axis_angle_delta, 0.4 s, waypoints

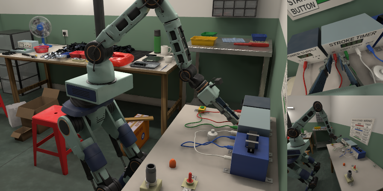R 636 170 837, 74 14 -66, 18 -98 -1, 26. Camera 906 -905 1359, -53 77 -36, 83 56 -2

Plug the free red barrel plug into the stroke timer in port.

position: -4.3 -0.7 5.4; gripper: 5.2
